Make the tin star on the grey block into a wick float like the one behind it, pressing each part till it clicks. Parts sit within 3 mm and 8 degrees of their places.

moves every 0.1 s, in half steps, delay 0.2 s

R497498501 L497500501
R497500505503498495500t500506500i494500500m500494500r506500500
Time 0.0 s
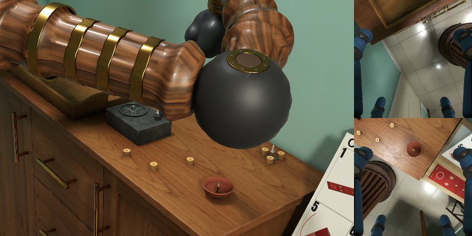C527 R524617505504599511544508410195t500390679i609500679m500609679r391500679e518566395 L353597653506600501585496447195t500610679i610500679m500390679r390500679e427532585

R493502514509496487500t500512500i489500500m500489500r511500500
R491510523513492477500i489500500m500489500r511500500
R490518532515488471500t500509500i489500500m500489500r511500500
R488524538516488470500t500506500i489500500m500489500r511500500 L496500499
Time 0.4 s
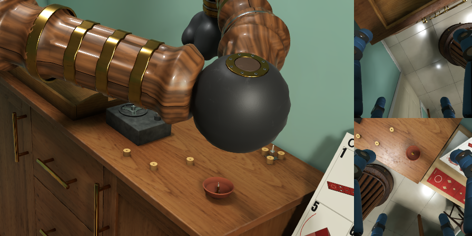C527 R524619508512598516547509412179t500401679i599500679m500599679r401500679e517568394 L353597653505600501585496447195t500610679i610500679m500390679r390500679e427532585

R489530544517488468500t500505500i489500500m500489500r511500500
R488534545517488468500t500505500i489500500m500489500r511500500
R488536545517486468500t500507500i489500500m500489500r511500500
R488536545516486470500t500508500i489500500m500489500r511500500
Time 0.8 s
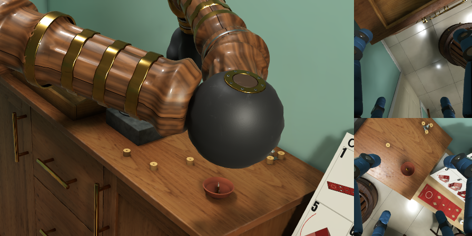C527 R523625518532590530557506418159t500408679i587500679m500587679r413500679e517574395 L353597653506600501585496447195t500610679i610500679m500390679r390500679e427532585

R489536544513488475500t500508500i489500500m500489500r511500500
R489538544506488480500t500508500i489500500m500489500r511500500
R491538545503488485500t500509500i489500500m500489500r511500500
R493538546498488492500t500509500i488500500m500488500r512500500
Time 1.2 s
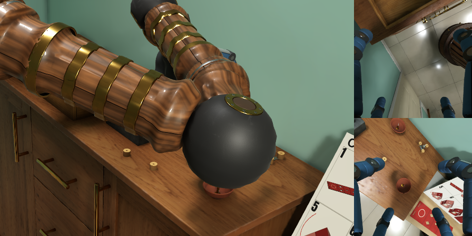C527 R522633528545580541566501424137t500418679i574500679m500574679r426500679e517583399 L353597653506600501585496447195t500610679i610500679m500390679r390500679e427532585

R494538544495488497500t500509500i488500500m500488500r512500500
R492538543490486500500t500509500i488500500m500488500r512500500
R493538542487486505500t500511500i487500500m500487500r513500500
R495538543480486511500t500512500i487500500m500487500r513500500e520492567
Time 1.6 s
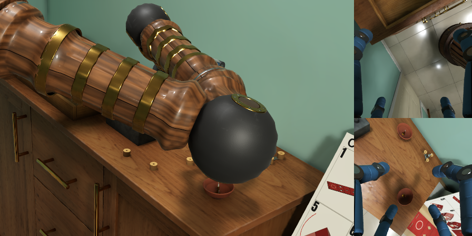C527 R521642538544580542572496431112t500429679i560500679m500560679r440500679e519585409 L353597654505600501585496447195t500610679i610500679m500390679r390500679e427532585

R497538544476486517500t500512500i487500500m500487500r513500500
R496538545474486521500t500513500i487500500m500487500r513500500
R497538544474486521500t500513500i487500500m500487500r513500500
R496538541474486521500t500513499i487500499m500487499r513500499
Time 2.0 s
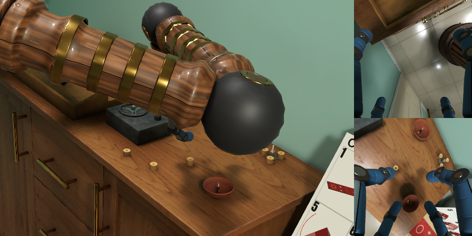C527 R520652548530590531580494440082t500444679i546500679m500546679r455500679e524582425 L353597654505600501585496447195t500610679i610500679m500390679r390500679e427532585

R496536538474486521500t500513499i487500499m500487499r513500499
R495532533474486521500t500513500i487500500m500487500r513500500
R496528527475486519500t500512500i490500500m500490500r510500500
R499520519478488519500t500511500i495500500m500495500r505500500
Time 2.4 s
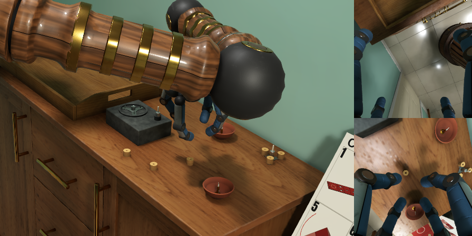C527 R519660556512598513587496450051t500460679i531500679m500531679r469500679e525579443 L353597654506600501585496447195t500610679i610500679m500390679r390500679e427532585

R499514512483490515500t500512500i496500500m500496500r504500500
R498506506489494509500t500502499i495500498m500495498r505500498
Rt500504497i489500495m500489495r511500495
Rt500503500i499500500m500499500r501500500
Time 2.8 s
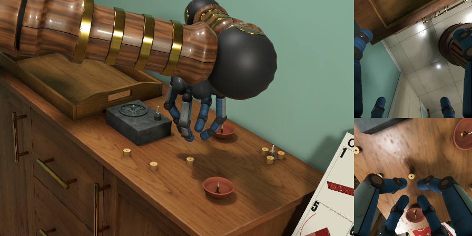C527 R519664559500600500590500457031t500473679i524500679m500524679r476500679e524579455 L353597654506600501585496447195t500610679i610500679m500390679r390500679e427532585

Rt500505500i497500499m500497499r503500499
Rt500507498i493500497m500493497r507500497
Rt500500501i504500501m500504501r496500501
R498506499t500499501
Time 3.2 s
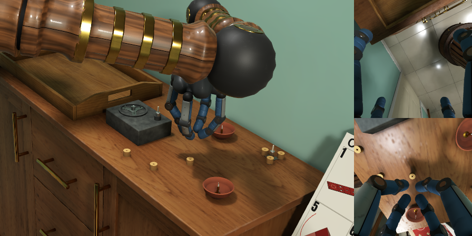C527 R519664558500600500590500457022t500477678i518500677m500518677r482500677e524579455 L353597654506600501585496447195t500610679i610500679m500390679r390500679e427532585

R497528501t500498502e493526510
R494548501
R493556503i501500501
R496556502
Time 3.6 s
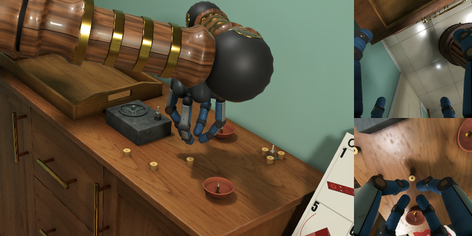C527 R518670559500600500590500457027t500476679i523500678m500523678r477500678e523583456 L353597654506600501585496447195t500610679i610500679m500390679r390500679e427532585

R496552499
R498542499
R498528499
R498516499
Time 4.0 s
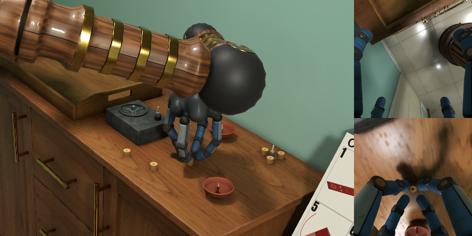C527 R518682559500600500590500457028t500476679i524500679m500524678r476500678e522588457 L353597654506600501585496447195t500610679i610500679m500390679r390500679e427532585

R498506499
hold
hold
R499498497t500502500i497500500m500498500r502500500
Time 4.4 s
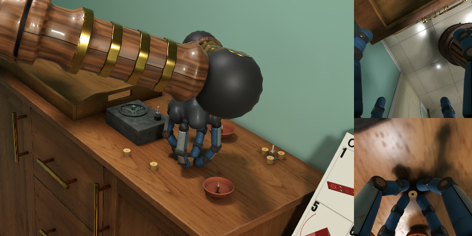C527 R518684559500600500590500457027t500477678i523500679m500524678r476500678e521589457 L353597654506600501585496447195t500610679i610500679m500390679r390500679e427532585

Rt500504500i495500500m500496500r504500500
R499496497
Rt500504500i495500500m500496500r504500500
Rt500504500i495500500m500496500r504500500
Rt500504500i495500500m500496500r504500500
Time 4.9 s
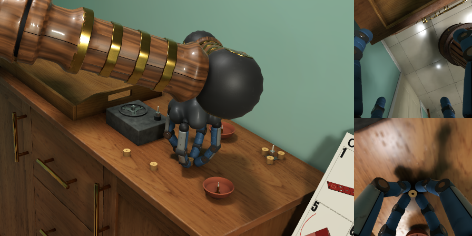C527 R518683559500600500590500457020t500481678i519500679m500520678r480500678e522589457 L353597654506600501585496447195t500610679i610500679m500390679r390500679e427532585

Rt500504500i495500500m500496500r504500500
R498496499t500501499i497500498m500498499r502500499
R499486497t500505497i490500494m500491495r509500495
R497472498t500510494i484500490m500485491r516500491
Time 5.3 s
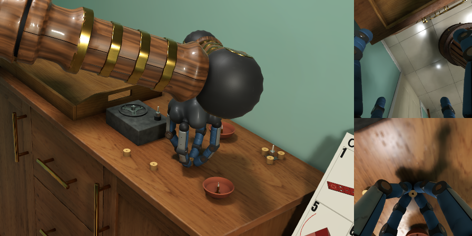C527 R518683559500600500590500457015t500483679i516500680m500518679r482500679e522589457 L353597654506600501585496447195t500610679i610500679m500390679r390500679e427532585

R494452501508502496500t500511493i483500489m500483490r517500489
R487438508515502489500m500484491r517500490e509480477
R475426519520500485500t500510494i484499490e507480483
R460424533521500483500i484499491e505480496
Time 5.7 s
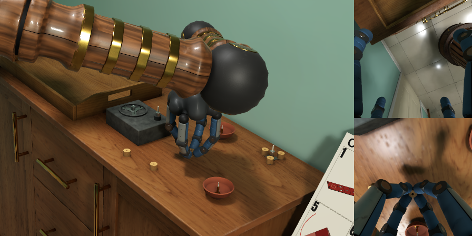C527 R517674560505600506590498456012t500485678i514501678m500516678r483500678e523585453 L353597654506600501585496447195t500610679i610500679m500390679r390500679e427532585

R448432547518500488500e502484518
R442444557515500493500
R439454565509500497500
R435464567507500500500
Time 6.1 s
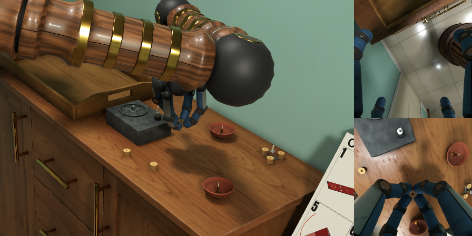C527 R508659570514597519590496456012t500484678i515500678m500516678r483500678e524581456 L353597653506600501585496447195t500610679i610500679m500390679r390500679e427532585

R432472567503500502500
R432478567501500506500
R435488567496498509500e471506589
R439494565490498510500e464506594
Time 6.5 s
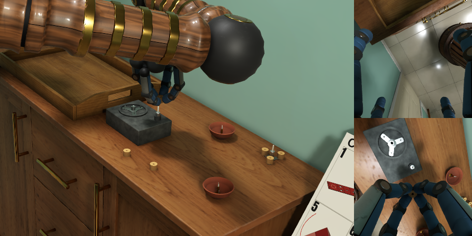C527 R493653585512597522590499456012t500484678i515500678m500516678r483500678e521578472 L353597654506600501585496447195t500610679i610500679m500390679r390500679e427532585

R448502554483500510500e460502594
R459506545479500510500
R472510530476500510500
R483508518480500508500
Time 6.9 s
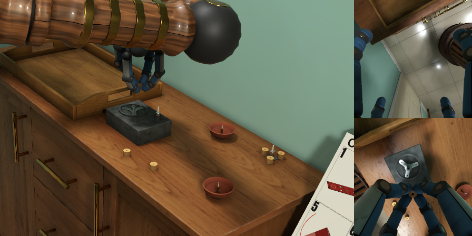C527 R482653598504599510590500456012t500484678i515500678m500516678r483500678e512578492 L353597654506600501585496447195t500610679i610500679m500390679r390500679e427532585

R493502507489500505500
Rm498485491r516501491
hold
hold
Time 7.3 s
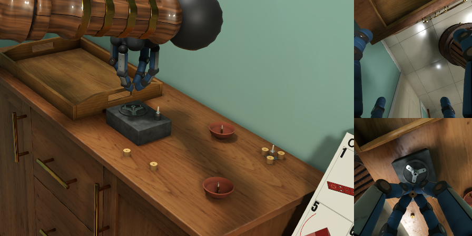C527 R479655600500600499590500456012t500484678i515500678m500516678r483500678e508578500 L353597654506600501585496447195t500610679i610500679m500390679r390500679e427532585

hold
hold
hold
R499498494
hold
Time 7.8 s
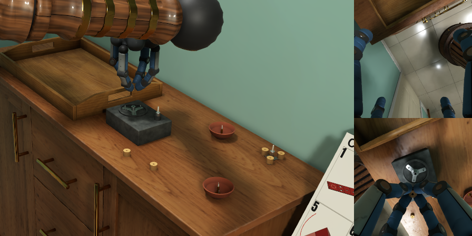C527 R479654600500600500590500456012t500484678i514500678m500516678r483500678e508578500 L353597654506600501585496447195t500610679i610500679m500390679r390500679e427532585

hold
hold
R508510513500488500500
R516520526500474500500
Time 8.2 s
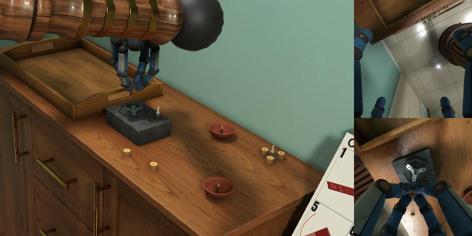C527 R479654600500600500590500456012t500484678i514500678m500516678r483500678e508578500 L353597654506600501585496447195t500610679i610500679m500390679r390500679e427532585

R518526530500470500500
R516524526502470501500
R512524518503470499500
R509526511501472498500
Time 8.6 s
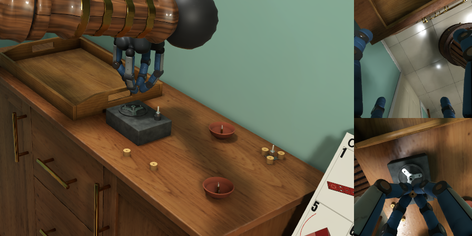C527 R483659606500600499596500473012t500484678i514500678m500516678r483500678e505579504 L353597654506600501585496447195t500610679i610500679m500390679r390500679e427532585

R505532503501484498500i485498491r517501490
R501534498
R499528497
R499518497
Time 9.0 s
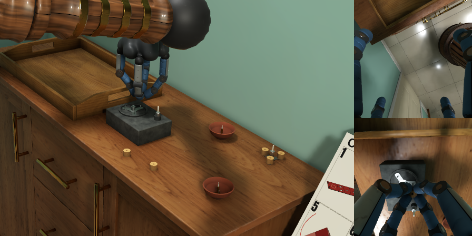C527 R485666608500600500599500489012t500484678i514500678m500516678r483500678e503582506 L353597654506600501585496447195t500610679i610500679m500390679r390500679e427532585

R499512497
R499510497
hold
hold
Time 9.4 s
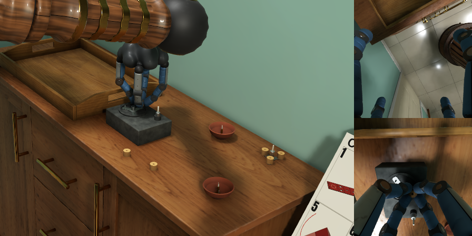C527 R485670608500600500599500489012t500484678i514500678m500516678r483500678e502583506 L353597654506600501585496447195t500610679i610500679m500390679r390500679e427532585

hold
R499498497500498500500
Rt500507496i488499494m499489494r513501493
Rt500503499i496500498m500496498r505500498
